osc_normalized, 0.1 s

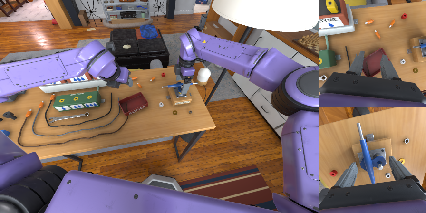R 594 -1 87, -1 0 -100, -94 -34 1, 85. L 499 253 143, 50 0 -86, 0 -100 0, 45. Base. Head 10 54. Camera 143 43 514, 57 8 -82, 17 -99 2

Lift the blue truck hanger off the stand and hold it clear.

[-0.002, 0.000, -0.020, 0.000, 0.000, 0.000, -0.81, 0.000, 0.000, 0.000, 0.000, 0.000, 0.000, 0.04, 0.000, 0.000, 0.000, 0.000, 0.000]
